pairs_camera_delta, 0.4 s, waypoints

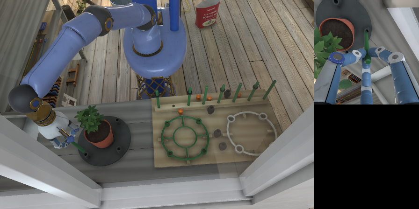R -315 119 753, 8 53 85, -92 36 -14, 6, tips 0 -10 145, 11 6 146, -10 5 146. Base. Camera 887, -7 -54 -84

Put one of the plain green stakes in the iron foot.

position x=-3 y=+6 z=+9 rotation rx=+0.0 ry=+0.4 rz=+0.8 grip=-6 thumb thumb_x=+0 thumb_y=+8 thumb_z=-4 index index_x=-14 index_y=-6 index_z=-7 middle middle_x=+13 middle_y=-5 middle_z=-7 | base forward=+0 left=+0 turn_left=+0.0
